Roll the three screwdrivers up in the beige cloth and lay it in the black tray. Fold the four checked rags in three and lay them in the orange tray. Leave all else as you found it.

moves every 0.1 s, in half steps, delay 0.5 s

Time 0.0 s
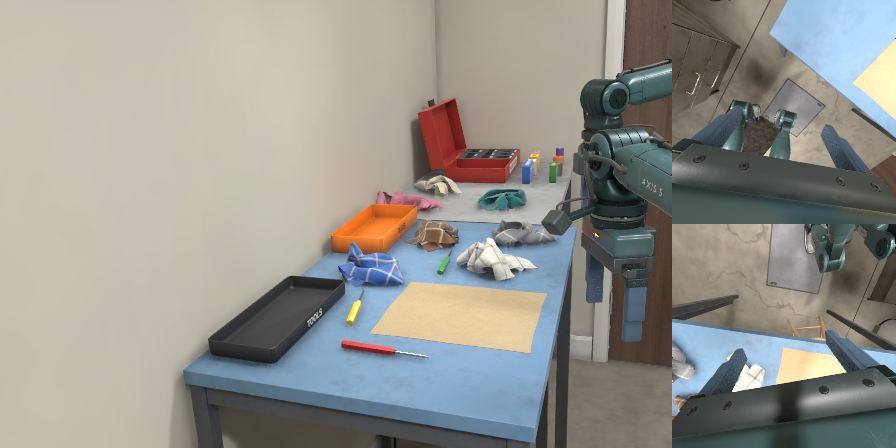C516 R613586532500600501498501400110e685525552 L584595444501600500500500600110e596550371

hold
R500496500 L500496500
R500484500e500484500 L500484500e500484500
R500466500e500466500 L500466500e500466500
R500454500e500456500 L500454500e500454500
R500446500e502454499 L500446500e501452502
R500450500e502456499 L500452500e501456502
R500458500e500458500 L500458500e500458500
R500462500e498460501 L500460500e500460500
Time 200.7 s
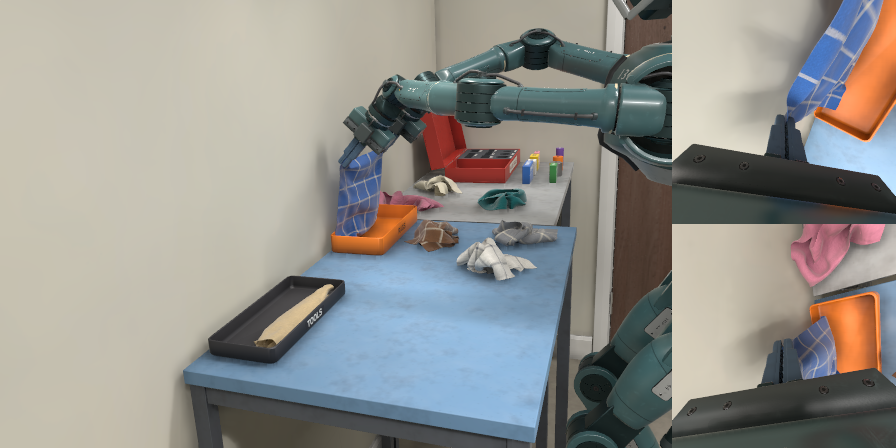C516 R525571674446573542568567470002e625514668 L500572626439574526568567471002e562531542

hold
hold
hold
hold
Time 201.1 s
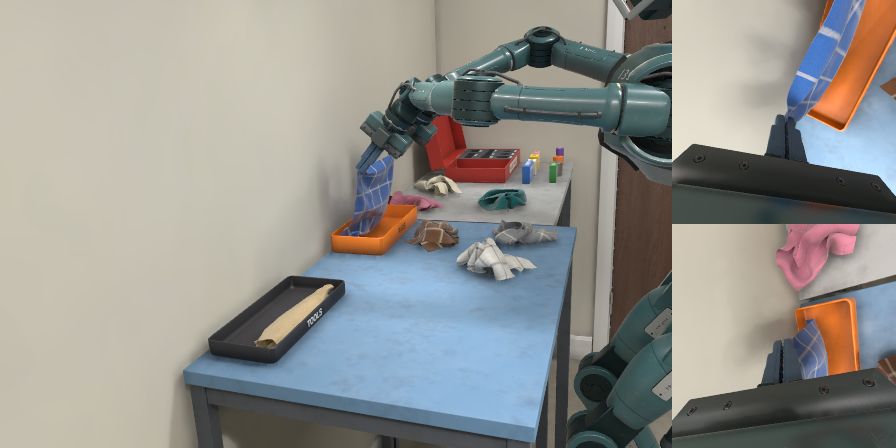C516 R531575671449575541570564470002e628514670 L510576622441577525570564470002e559530535

hold
hold
R506504498499500498500 L512502496500500497500
R511506494498500494500 L524506491499500496500
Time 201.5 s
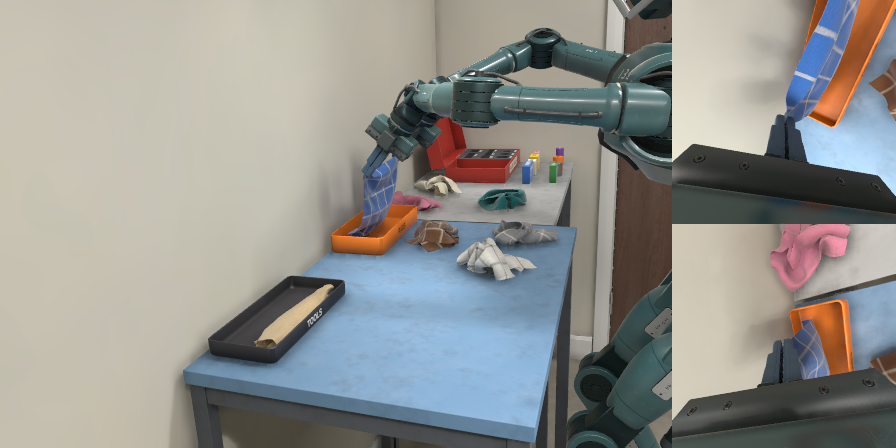C516 R533576670449576540571563469002e629515672 L512577621442578524571563469002e559530533

R515508493498500494500 L531508488498500494500
R515508493498500494500 L534508485498500494500
R516510492498500494500 L537510485498500494500
R518510490497500493500 L539510484498500494500
R518510490498500494500 L537512485498500494500
R518512490498500494500 L537512485498500494500
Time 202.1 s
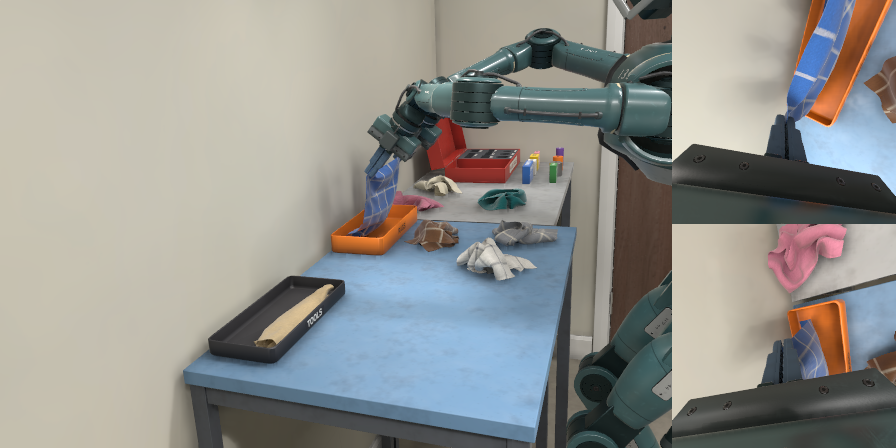C516 R534577670451578540572562469002e629515672 L515578620444579524572561469002e558530532

R521514491498500494500 L537514485498500494500
R522516490498500494500 L539514484498500494500
R524516488498500494500 L537516485496500495500
R522516490498500494500 L536516487496500495500e499496493
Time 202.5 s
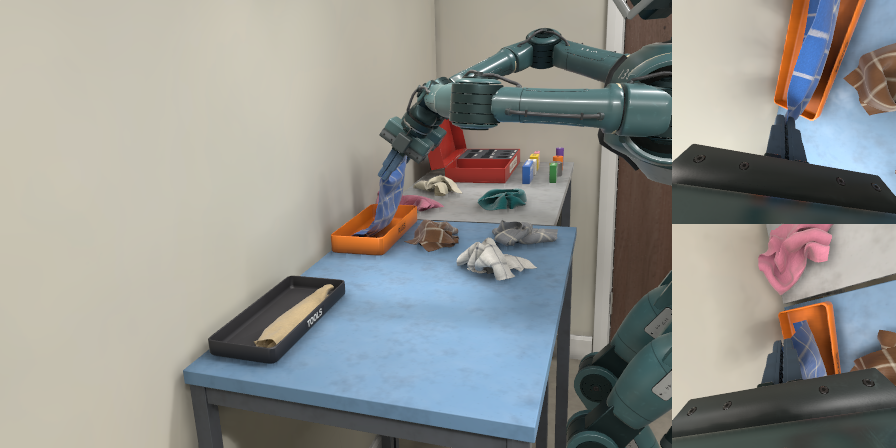C516 R538579668455581538575558468002e630515672 L523580617447582523575558468002e558530529

R519514492498500494500 L531516488498500494500
R515510493498500494500 L524512491498500494500
R509506495 L513506494
hold
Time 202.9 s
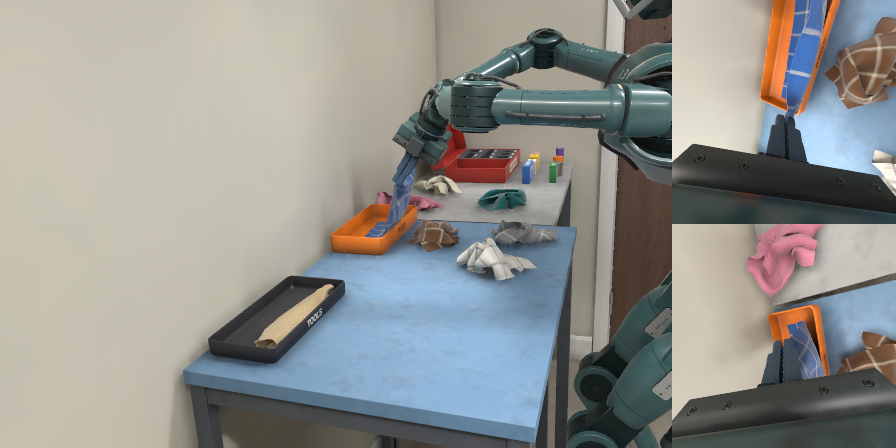C516 R542582666458583537577554467002e631515673 L531583613451584522577554467002e557531526

hold
hold
R490500503 L485500504
R479500506501502502500 L469500510501500502500
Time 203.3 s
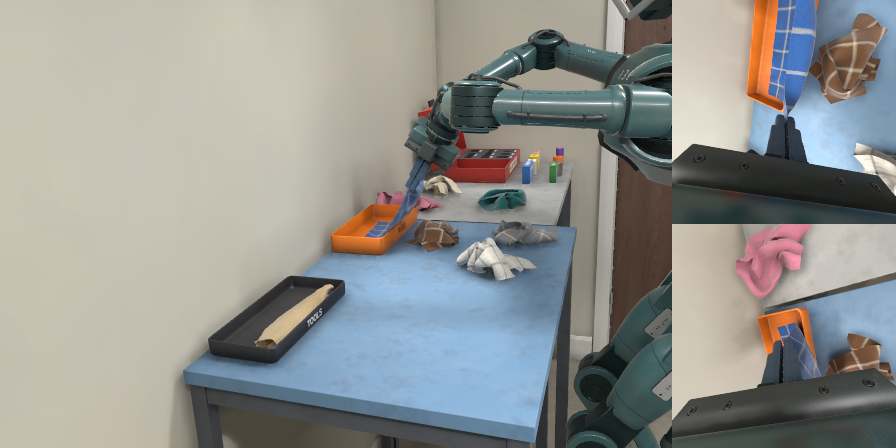C516 R546585664461585536579550466002e632516674 L537586611454586520579551466002e557531525

R475500507 L459502513
R474500509501500504500e487500490 L457502514501500502500
R472500510 L457500514501500504500
R474500509500500503500 L460502514
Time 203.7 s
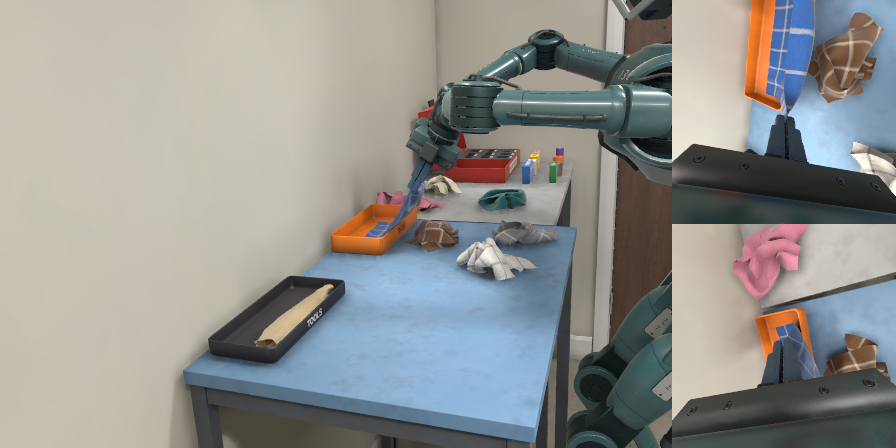C516 R546585664462585536580550466002e632516674 L538586610454586520579550466002e557531525

R478506508 L468506511
R481510508501500502500 L475510510
R482516507 L479516509501500502500
R481520508501500504500 L479520509
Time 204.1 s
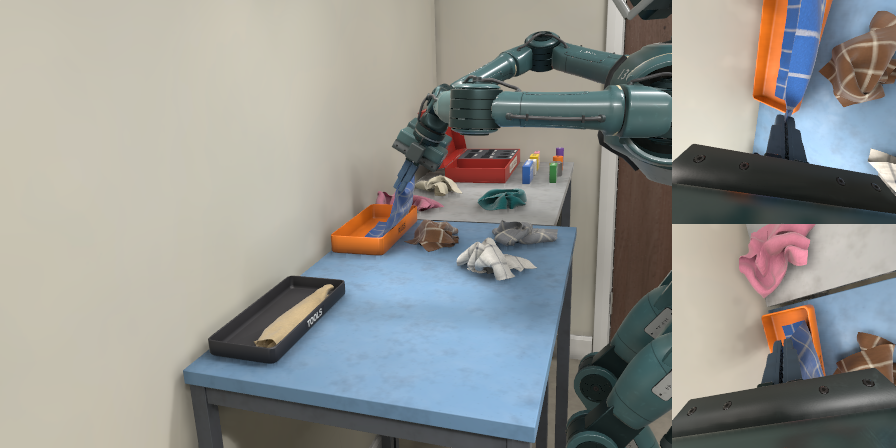C516 R541585666460584536578552466002e629517673 L529586613453586521579551466002e557532527

R475524507501500504500 L475522507503502503500
R468522508501500504500 L469522507501500504500
R465522508503500503500 L465524508502500506500
R466522509502500506500 L465524511502500506500
